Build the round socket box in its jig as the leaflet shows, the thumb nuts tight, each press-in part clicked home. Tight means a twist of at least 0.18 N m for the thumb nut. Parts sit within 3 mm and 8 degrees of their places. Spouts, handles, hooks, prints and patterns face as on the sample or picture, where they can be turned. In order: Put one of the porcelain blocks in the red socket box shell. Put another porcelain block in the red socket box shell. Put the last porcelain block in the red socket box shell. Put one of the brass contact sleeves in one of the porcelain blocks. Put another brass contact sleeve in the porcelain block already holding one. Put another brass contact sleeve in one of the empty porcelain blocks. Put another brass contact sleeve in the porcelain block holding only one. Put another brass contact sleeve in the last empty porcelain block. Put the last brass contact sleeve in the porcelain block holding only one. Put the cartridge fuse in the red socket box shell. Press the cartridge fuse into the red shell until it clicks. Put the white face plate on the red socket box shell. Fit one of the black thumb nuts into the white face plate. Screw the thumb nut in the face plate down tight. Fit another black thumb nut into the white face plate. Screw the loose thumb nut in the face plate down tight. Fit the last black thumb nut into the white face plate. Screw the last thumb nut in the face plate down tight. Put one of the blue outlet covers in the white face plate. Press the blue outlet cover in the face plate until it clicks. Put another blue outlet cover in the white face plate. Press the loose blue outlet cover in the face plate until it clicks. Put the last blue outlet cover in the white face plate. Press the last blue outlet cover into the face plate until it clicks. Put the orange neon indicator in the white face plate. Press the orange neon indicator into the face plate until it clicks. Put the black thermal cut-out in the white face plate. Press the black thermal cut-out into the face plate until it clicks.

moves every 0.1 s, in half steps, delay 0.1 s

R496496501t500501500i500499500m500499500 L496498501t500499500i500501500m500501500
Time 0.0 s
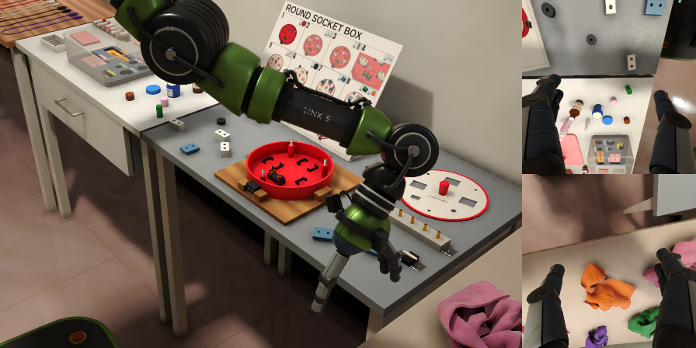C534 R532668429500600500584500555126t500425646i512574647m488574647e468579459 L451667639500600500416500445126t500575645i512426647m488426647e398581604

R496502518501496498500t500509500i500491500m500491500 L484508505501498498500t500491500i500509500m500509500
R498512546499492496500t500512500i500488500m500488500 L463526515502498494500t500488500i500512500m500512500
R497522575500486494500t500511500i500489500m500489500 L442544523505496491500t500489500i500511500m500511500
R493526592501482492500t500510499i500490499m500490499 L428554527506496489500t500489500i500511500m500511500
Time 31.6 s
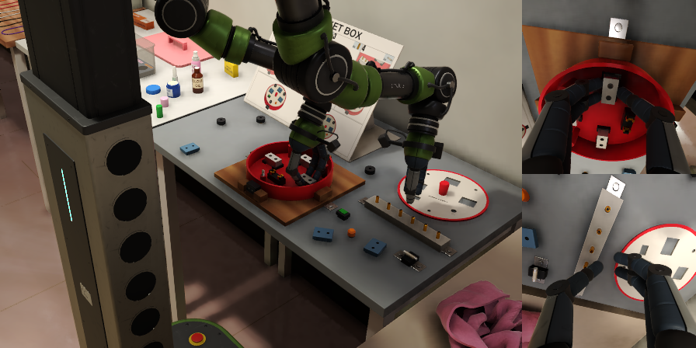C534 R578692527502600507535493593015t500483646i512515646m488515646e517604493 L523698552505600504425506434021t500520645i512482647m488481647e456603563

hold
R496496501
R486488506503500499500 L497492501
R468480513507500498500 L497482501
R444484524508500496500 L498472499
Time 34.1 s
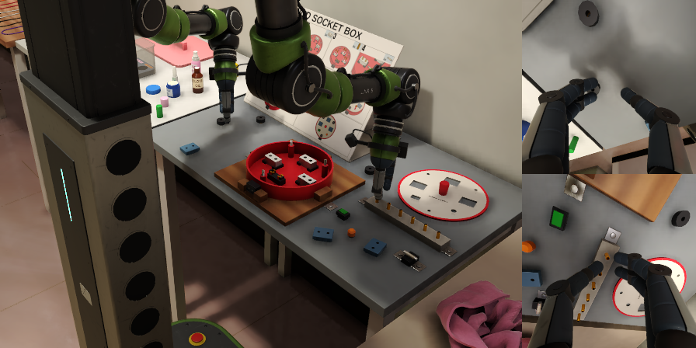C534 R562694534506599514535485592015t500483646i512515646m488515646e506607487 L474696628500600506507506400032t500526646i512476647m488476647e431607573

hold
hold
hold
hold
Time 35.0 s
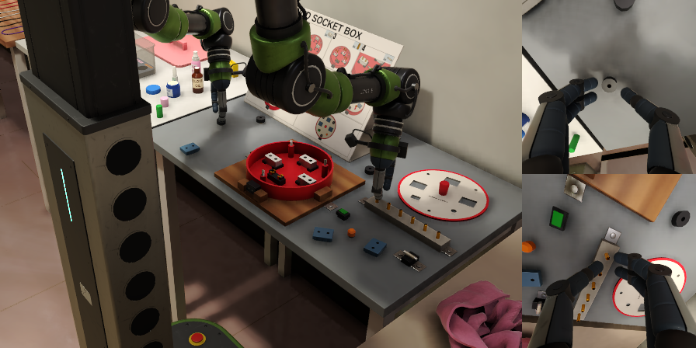C534 R562694534506599514535485593015t500483646i512515646m488515646e506607487 L470699633499600506516507402032t500526646i512476647m488476647e432607576

L501498498
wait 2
R501506498
R501516498
R501522498
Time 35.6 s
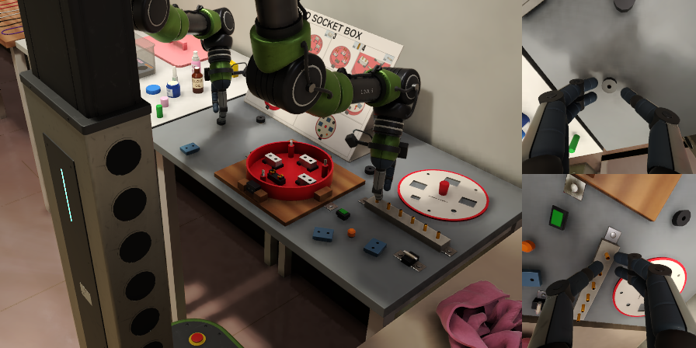C534 R562694534506599514535485593015t500483646i512515646m488515646e506607488 L471699633499600507516507402032t500526646i512476647m488476647e432607576

R501522498t500505500i500496500m500496500
R500516500i500495500m500495500
R500510500t500506500
Rt500506500i500495500m500495500
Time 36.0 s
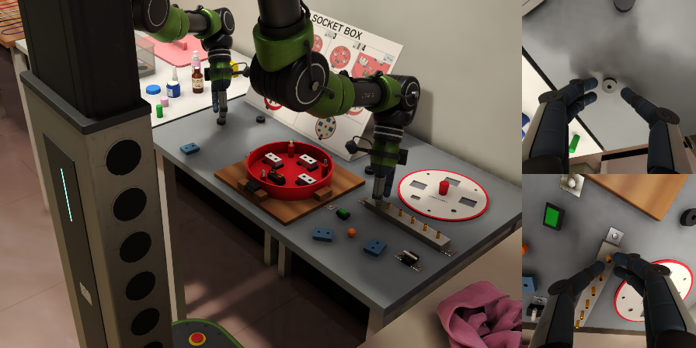C534 R563699534505599514535485593009t500486646i512513647m488513647e507606489 L471699633499600507516507402032t500526646i512476647m488476647e432607576

Rt500506500i500495500m500495500
Rt500505500i500495500m500495500
Rt500501500i500499500m500498500
Rt500504498i500497498m500499499
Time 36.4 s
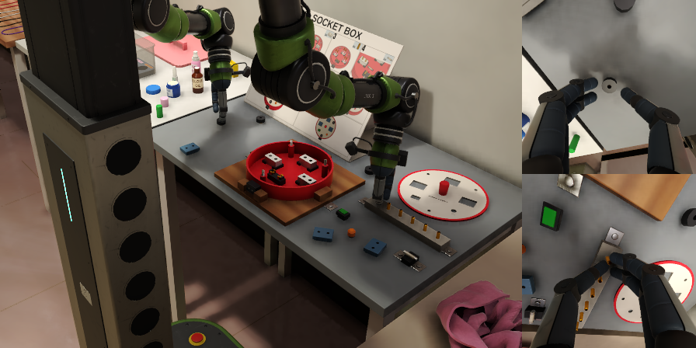C534 R563699534506599514535485592000t500492646i512509647m488507647e508606489 L471699633499600507516507402032t500526646i512476647m488476647e432607576

Rt500506496i500495497m500498498
Rt500506497
R499496497i500493498m500498499
R499482497
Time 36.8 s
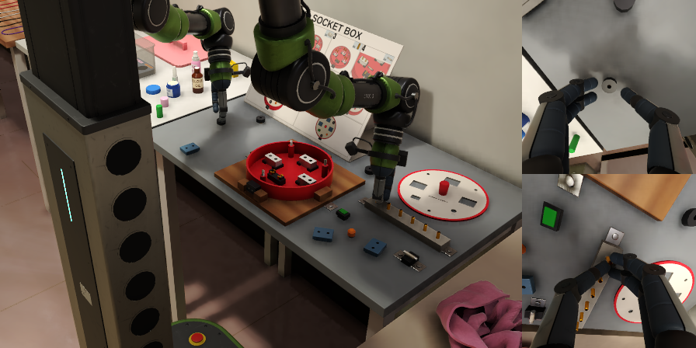C534 R563699534506599514535485593000t500493645i512510647m488505645e508606489 L471699633499600506516507402032t500526646i512476647m488476647e432607576

R494468500
R474452517505504497500
R447446533509508497500
R421452550509510497500
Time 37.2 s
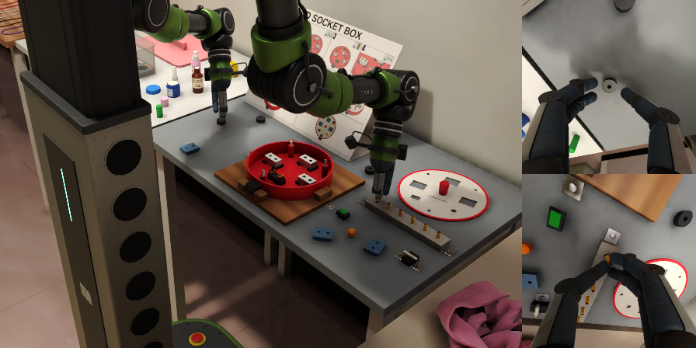C534 R562694535506599515535484592000t500493645i512510647m488505645e505607487 L471699633499600506516507402032t500526646i512476647m488476647e432607576

R405464560509510497500
R399476566507510498500
R396484567507512498500
R396492569504512499500
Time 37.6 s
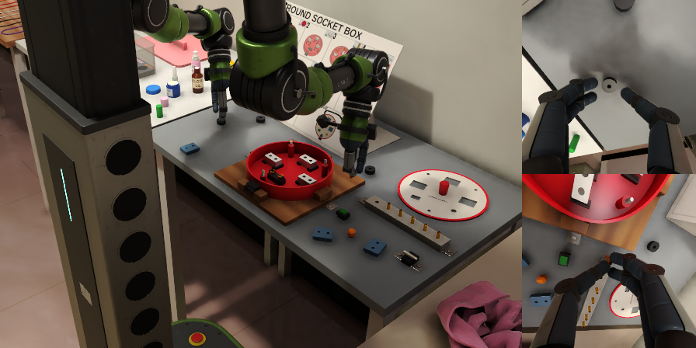C534 R546687546510598520541478589000t500493645i512509647m488505645e498608483 L471699633499600507516507402032t500526646i512476647m488476647e432607576

R394496569502512501500
R396498569501512503500
R396500569499512504500
R396504569496512505500
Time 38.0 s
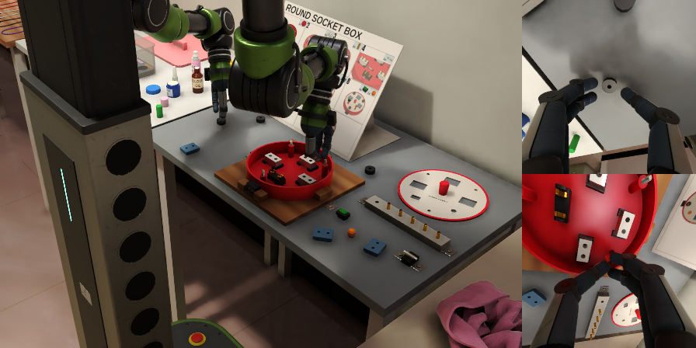C534 R528686559513597520547476585000t500493645i512509647m488505645e498608484 L471699633499600507516507402032t500526646i512476647m488476647e432607576

R398508570494512506500i500492497m500499500
R409516561491512508500
R427522550491510508500
R455520529494508506500
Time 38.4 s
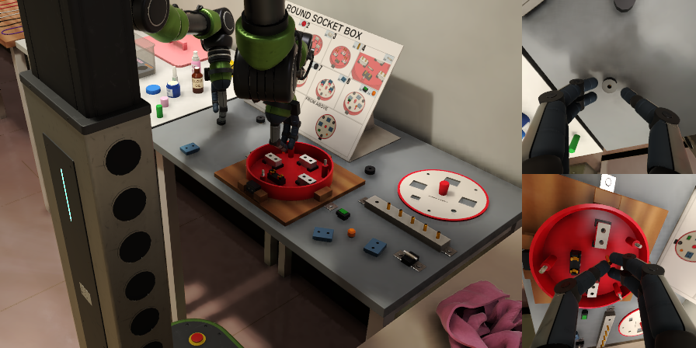C534 R509687571511598515554481582000t500493645i512509647m488504645e498606495 L471699633499600507516507402032t500526646i512476647m488476647e432607576

R479512512
R496506501
hold
hold
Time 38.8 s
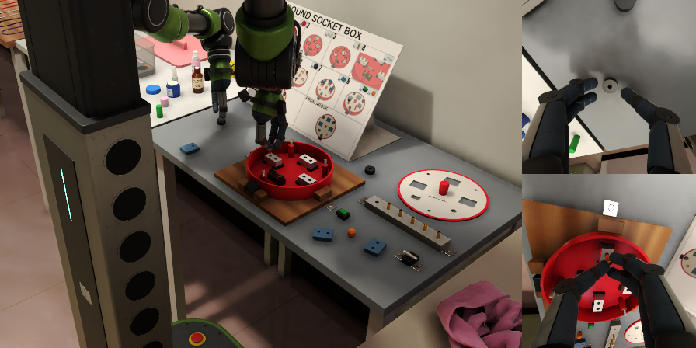C534 R504690575510599512557485581000t500493645i512509647m488504645e498605501 L471699633499600506516507402032t500526646i512476647m488476647e432607576

hold
hold
hold
hold
